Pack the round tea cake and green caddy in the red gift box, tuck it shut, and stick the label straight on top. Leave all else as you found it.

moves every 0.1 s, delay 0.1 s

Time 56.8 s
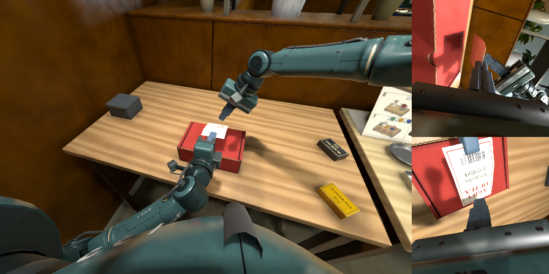C546 R515592364459591512413458525000e583522302 L506593347527511596503401510000e427614265 E509546

R495527500 L498517500
R496527500 L500517500
R498523501 L500515500
R500517501 L500509500
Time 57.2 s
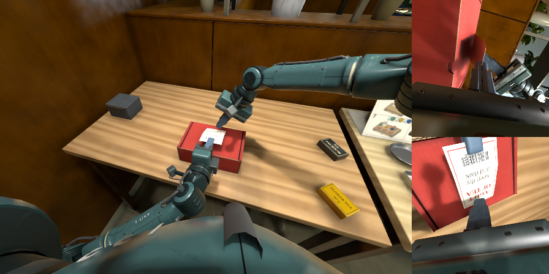C546 R513602364459591511413458524000e581527303 L505599347527511596503401510000e426614263 E509546

R500513500
R500508500 L500501500
R500506500 L500501500500500500512
hold
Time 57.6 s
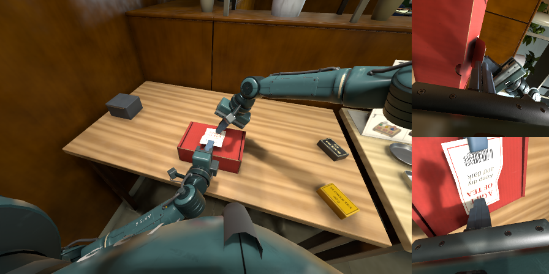C546 R513608364459591511413458524000e581530304 L505602347527511596503401510000e426614262 E509546

L500500500
hold
L500500499
L498500492499500500500
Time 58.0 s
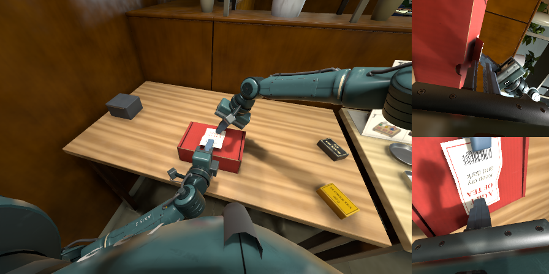C546 R513608364459590512413457524000e581531304 L505601347527510596503401510012e426614262 E509546

L494499484
L486497477497500501500
L477494477495500502500e476494489
R500496498e499493499 L469492481493500502500e469490493
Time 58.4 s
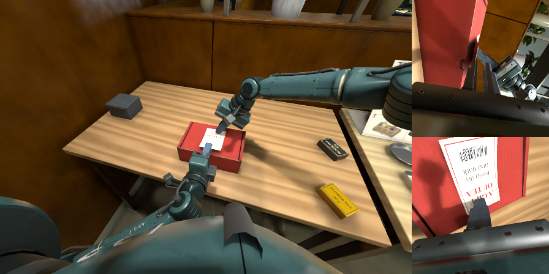C546 R513608364459590512413457524000e581531304 L501600340527514595504401514012e419613257 E509546

R499490494 L465490486492500502500e467487496
R495493483 L472491491494500502500
R493502474 L482494495497500501500
R494509479 L491498498
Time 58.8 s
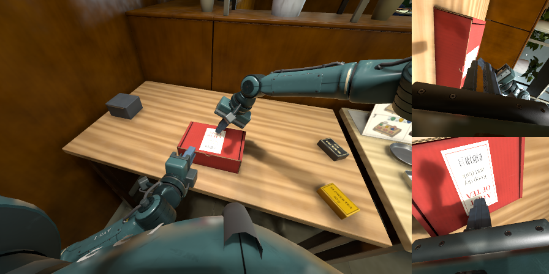C546 R512605361459591512413458524000e582526303 L489597334527523594506403522012e410609256 E509546

R497510490 L497499499499500500500
hold
hold
R499497496
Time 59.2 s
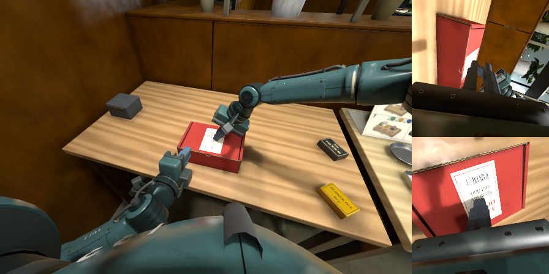C546 R511608355459590512413457524000e583525303 L487596333527525593506403524012e407608256 E509546

R498491492
R495493483e501485496
R493501475e499486497
R494508479e498493499
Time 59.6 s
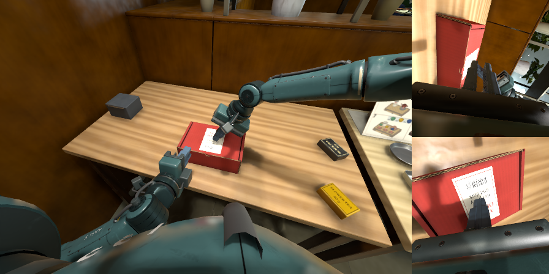C546 R510606352459591512413458524000e583522302 L487596334526525593506403524012e407608255 E509546

R498510490e498500501
R499507498e498502501
hold
hold
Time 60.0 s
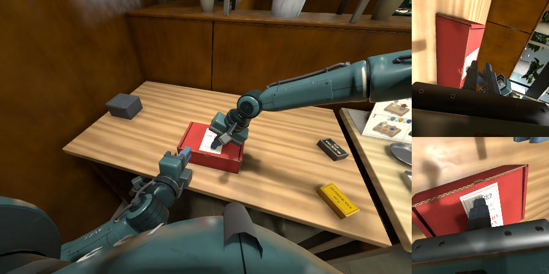C546 R508608346459591512413457524000e583520302 L487596334526525593506403524012e407608256 E509546

hold
R500491500 L504494504500500500528
R503477499499499500540 L507487509499500501500
R516465498500500500500 L511480513498500501500
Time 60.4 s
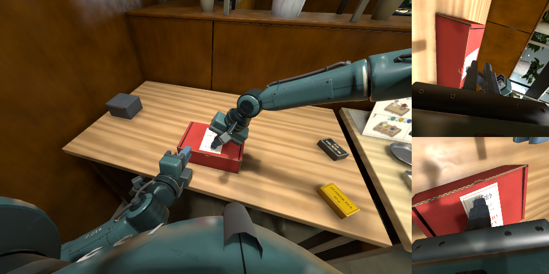C546 R508605346459591512413458524000e584518300 L488594335526525593507403524018e410609259 E509546

R530461495e528478480 L512477514498500500500
R538464494e533481476 L510482511498500500500
R538470494e533488476 L507489507
R529480495 L503495503
